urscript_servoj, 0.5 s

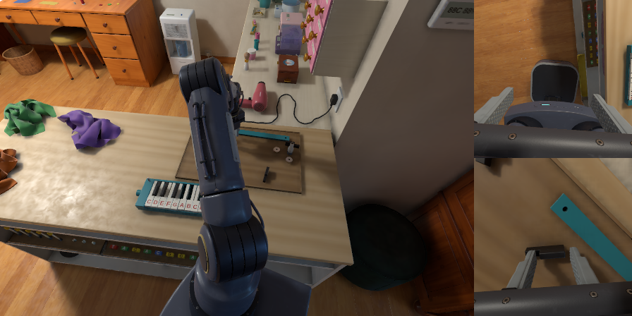R joints 47 46 -33 70 20 51 -47, 275 -691 821, -1 0 -100, -52 -86 1, 47. L joints -37 18 3 86 -16 89 42, 375 42 1175, 0 0 -100, 0 -100 0, 110. Torso joints 528. Base. Head -68 52. Camera 0 -73 1535, 23 -57 -79, -93 -37 0
servoj([0.8235, 0.7994, -0.5829, 1.2166, 0.3475, 0.8964, -0.8170]) # right
rq_move(147) # right
servoj([-0.6507, 0.3084, 0.0473, 1.5093, -0.2800, 1.5559, 0.7345]) # left
rq_move(0) # left
set_torso([0.528])
set_base([0.000, 0.000, 0.0000])
set_head([-1.1897, 0.9034])

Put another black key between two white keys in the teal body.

servoj([0.8291, 0.8123, -0.5779, 1.2127, 0.3503, 0.8873, -0.8186]) # right
rq_move(239) # right
set_base([0.000, 0.000, 0.0001])
